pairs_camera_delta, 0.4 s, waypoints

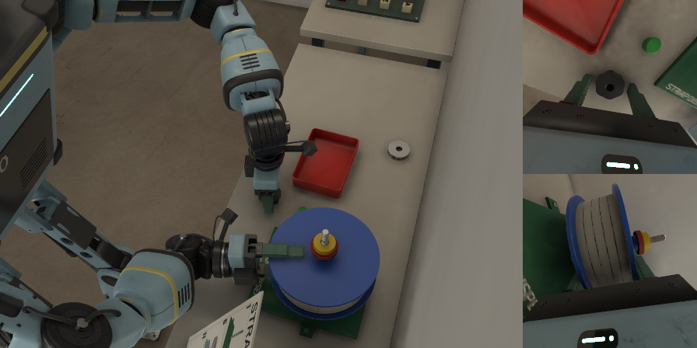R 66 160 1031, 100 2 -9, -6 -59 -81, 62. L 17 41 1208, 5 58 81, -6 81 -58, 66. Base. Camera 1020, -5 -59 -81

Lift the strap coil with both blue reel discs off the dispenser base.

R: position x=+0 y=-3 z=-4 rotation rx=-0.5 ry=+1.0 rz=-0.7 grip=-40 | L: position x=-1 y=-7 z=-11 rotation rx=+0.0 ry=-0.3 rz=-0.3 | base forward=+0 left=+0 turn_left=+0.0
